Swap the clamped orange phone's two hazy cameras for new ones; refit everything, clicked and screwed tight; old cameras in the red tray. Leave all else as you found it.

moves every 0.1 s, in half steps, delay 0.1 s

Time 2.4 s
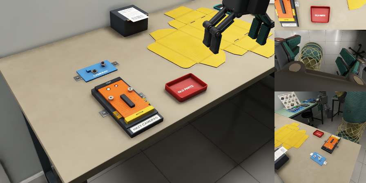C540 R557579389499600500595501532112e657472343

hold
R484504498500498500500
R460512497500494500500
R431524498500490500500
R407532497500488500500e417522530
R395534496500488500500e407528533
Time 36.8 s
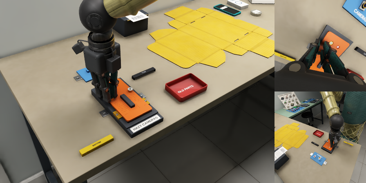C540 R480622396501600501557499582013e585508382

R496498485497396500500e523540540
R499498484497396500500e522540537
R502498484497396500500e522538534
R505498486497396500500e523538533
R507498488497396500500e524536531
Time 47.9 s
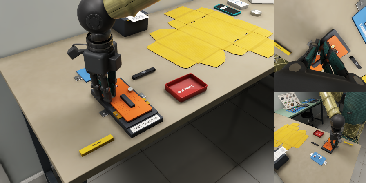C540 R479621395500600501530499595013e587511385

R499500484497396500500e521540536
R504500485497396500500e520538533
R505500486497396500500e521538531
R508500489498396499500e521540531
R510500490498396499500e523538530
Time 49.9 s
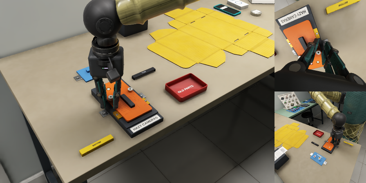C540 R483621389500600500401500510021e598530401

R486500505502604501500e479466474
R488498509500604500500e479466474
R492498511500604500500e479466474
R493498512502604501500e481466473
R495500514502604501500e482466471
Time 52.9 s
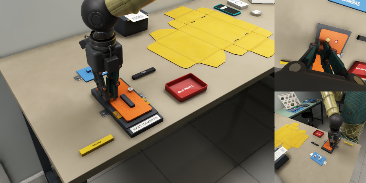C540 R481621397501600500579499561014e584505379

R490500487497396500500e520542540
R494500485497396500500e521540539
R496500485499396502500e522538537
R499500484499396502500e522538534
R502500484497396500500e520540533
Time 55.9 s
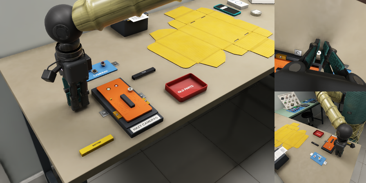C540 R460628394500600500442500581013e574531390

Re500508503
hold
hold
R500500500500500500510
R500500500500500500508
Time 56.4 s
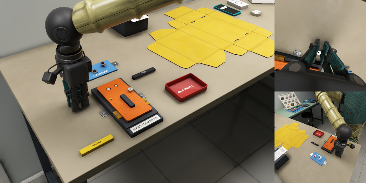C540 R460629394500600500442500581013e574533390

hold
hold
R501496498
R501478498
R504458501500504500500
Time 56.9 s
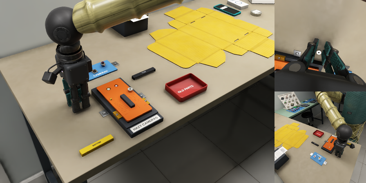C540 R460629394500600500442500581021e574532390

R518446503501520498500e522466497
R535446507501536498500
R551462509500552500500
R563478510500566500500
R569488512500572500500e554450498
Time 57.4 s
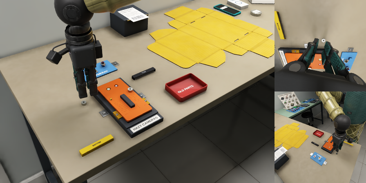C540 R469616395500600500470500596021e581522389

R570494510500572500500e552454497
R569496512500570500500e549454492
R567494511498570499500e545452487
R568494509498572499500e542452484
R567498511500570500500e541454483
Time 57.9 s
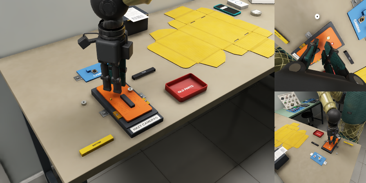C540 R488615398499600500538500593021e595508387

R556512510500560500500e528468486
R542524507500544497500e514484491
R523534503500524497500
R506532502500508500500
R500518500
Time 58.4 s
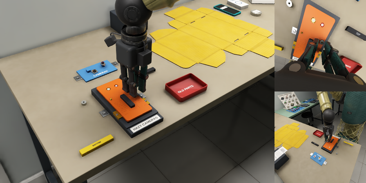C540 R499620400500600500572500569021e602501384

hold
hold
R500500497
hold
R500500500
R500500500500500500487
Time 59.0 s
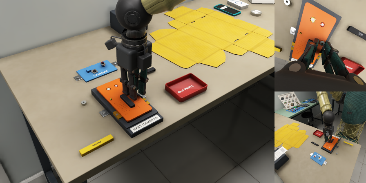C540 R499622400500600500572500569021e601502385

hold
hold
hold
R500500500500490500500
R502498501500474500500
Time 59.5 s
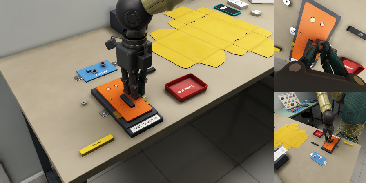C540 R499622400500600500572500569014e601502385

R504498505500448500500e521524526
R506498509500418500504
R503498512500400500500e533546545
R502498514500396500500e531552546
R498498513500396500500e525550539
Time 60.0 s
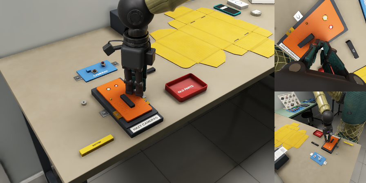C540 R501622402500600500522500598013e607509392

R495498514500396500500e520548533
R490498513499396502500e515546529
R489498512499394502500e511544526
R486498509499394502500e507544523
R485498506499396502500e506544522
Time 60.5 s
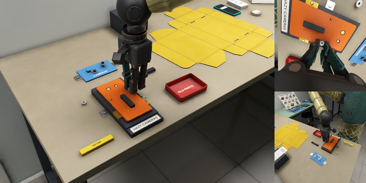C540 R500622406500600500437500578013e612522401

R483498502499396502500e501540518
R483498499499396502500e498538516
R482498497499396502500e496536515
R484498495499396502500e499536514
R484498491499396502500e496534512
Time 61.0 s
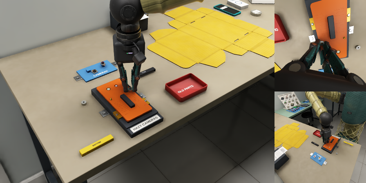C540 R496622407501600500401501489013e611533406

R486498489499396502500e497530510
R488498486499396502500e498528509
R491498486497396500500e498528509
R494498488497420500500e500522507
R495498494499464502500e502510504
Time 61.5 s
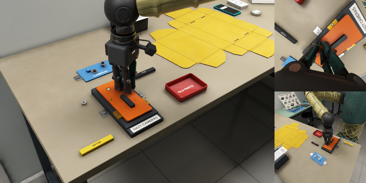C540 R493622405500600501465501406013e610541408

R497498498499492502500
hold
hold
R499498502500518500510
R499498504500540500508
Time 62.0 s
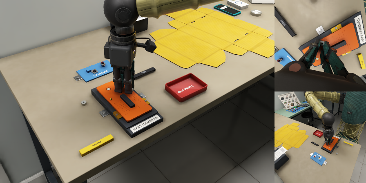C540 R493622404500600500481500402013e611542409

R502498507500568500500e504484495
R507500510502592501500
R510500513502604501500e506474492
R511498508500606500500e506474492
R514500505500604500500e507472490
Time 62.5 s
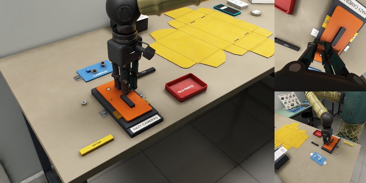C540 R494622406500600500423500436021e611537407

R515500504500604500500e506468489
R516498499500604500500e505464486
R515498496500604500500e504462485
R514498495500606500500e501462483
R513498492500606500500e497460480
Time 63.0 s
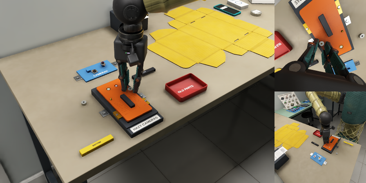C540 R498622407500600500405500530021e613528404

R511500488501604498500e494458478
R507498488501604498500e489456474
R505500486500604500500e486454472
R505500486500604500500e483454469
R501498486500604500500e477452465
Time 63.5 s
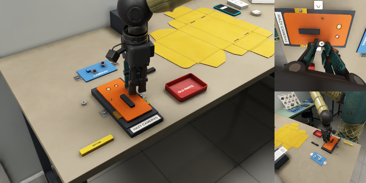C540 R500622405500600500465500594021e611516398

R496498485500604500500e472454461
R494498485501604498500e467454457
R494500488501598498500e465458456
R496500492500560500500e478474473
R498500496500520500500e494492491
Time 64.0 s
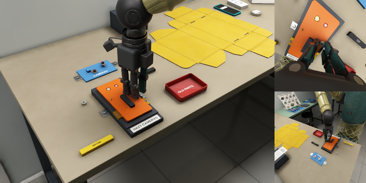C540 R500622400500600500565500576021e603504387

hold
R500500500
hold
hold
R500500500500500500487
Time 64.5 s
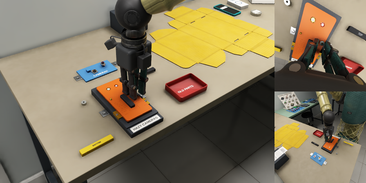C540 R499622400500600500572500569021e602503385

hold
hold
hold
R500498500500490500500
R502498501500474500500
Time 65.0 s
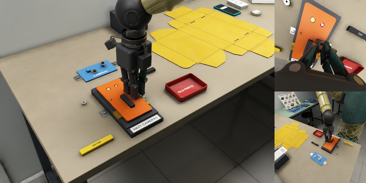C540 R499622400500600500572500569014e602503385

R504498505500448500504
R506498509500418500500e531538539
R503498512500400500500e535548547
R502498514499396502500e530550543
R498500513499396502500e525548537
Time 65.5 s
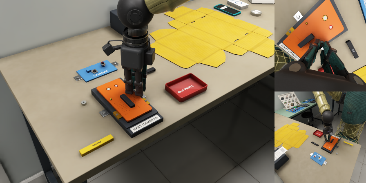C540 R501622402500600500531499595014e607510393

R495500514500396500500e519548532
R493498512500396500500e513548530
R489500512500396500500e509546527
R487500510500396500500e505544524
R485500506499396502500e503542520
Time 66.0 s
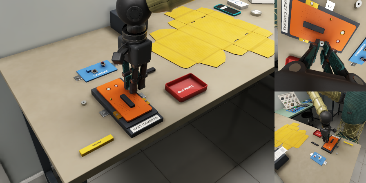C540 R500622406500600500430500571013e612523402

R484500505499396502500e501540518
R483500502499396502500e498538516
R483500499499396502500e498534513
R484500495499396502500e496534512
R483498492500396503500e499532512
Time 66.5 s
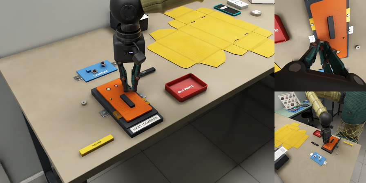C540 R496622407501600500401501489013e612533406

R486498489499396502500e497530510
R487498488499396502500e497532510
R490498487499396502500e498528509
R493498490499420502500e501518506
R495498494499462502500e500510503
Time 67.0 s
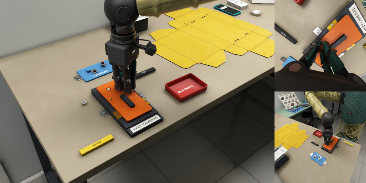C540 R493622405501600500465501406013e611541409

hold
hold
hold
R496500502500518500510
R499498504500540500508
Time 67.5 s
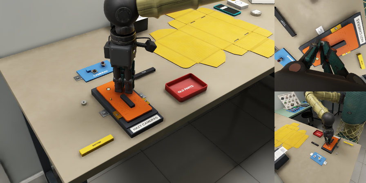C540 R493622404500600500481500402013e611543409

R502500507502570501500e504482495
R507500510502594501500
R512500511500602500500e506474492
R511498508500604500500e508476493
R512498507502606501500e509472492
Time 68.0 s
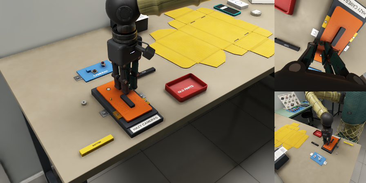C540 R494622406500600500430500429021e611537407

R515500504502604501500e508466489
R516500499500604500500e505464486
R514498498500604500500e504464485
R514498495500604500500e502462484
R513500492500604500500e499460482
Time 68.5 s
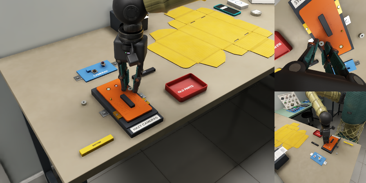C540 R498622407500600500405500530021e613529404

R511498488500604500500e494458478
R510498487500604500500e491456476
R506500485500604500500e486456472
R504500485500604500500e480456470
R501498486500606500500e475454466
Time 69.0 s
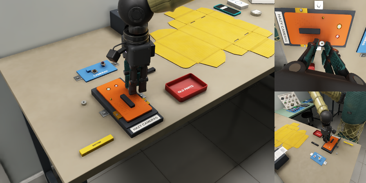C540 R500622405500600500464500593021e611517398

R496498485500604500500e471452463
R494500485500604500500e466456459
R492498487500598500500e466460459
R496498492500560500500
R500498497500520500500
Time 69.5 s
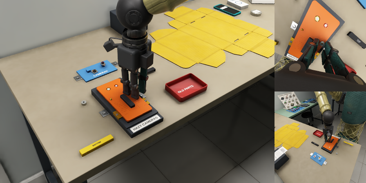C540 R500622400500600500566500575021e603504387

hold
hold
R498500499500500500487
hold
R500500500
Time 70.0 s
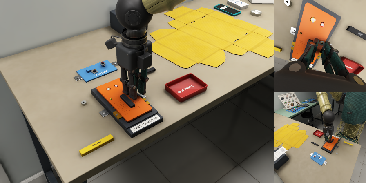C540 R499622400500600500572500569021e602503386

hold
R500500500500496500500
R502500501500482500500
R502500504500462500504
R504500508500432500500e524532531
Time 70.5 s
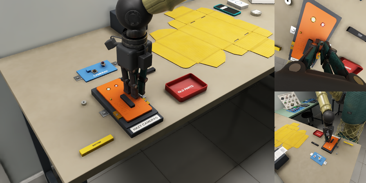C540 R500622400500600500568500573013e603504387

R504500511500408500500e531544541
R502500514500398500500e529548542
R499500514500396500500e525550539
R496500515500394500500e522550534
R493500512500394500500e515548529
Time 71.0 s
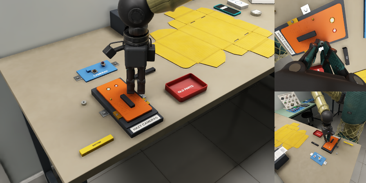C540 R501622403500600500502500600014e610514396

R490500513500394500500e509546527
R487500510500394500500e506544525
R487500508499396502500e503544522
R484500505499396502500e501542518
R483500502499396502500e498540516
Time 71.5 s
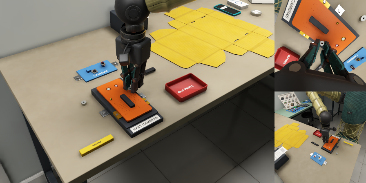C540 R499622407500600500412500547013e613527404

R483500499499396502500e496536515
R482500497499396502500e495536514
R483500492499396502500e496534512
R484500491499396502500e497532510
R487500488499394502500e497530510
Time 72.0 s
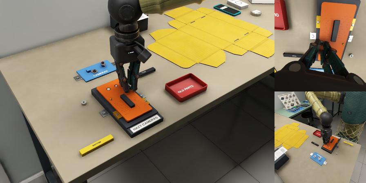C540 R495622407500600500412500452013e611536407

R488500486499394502500e498528509
R491500486499404502500e500524507
R494500491499440502500e501518506
hold
hold
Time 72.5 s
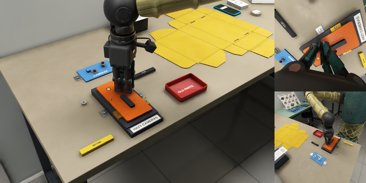C540 R493622404500600500477500403013e611543409

hold
R499500502500518500510
R499500504500540500508
R504500508500568500500e501486496
R507498510500592500500e504482495
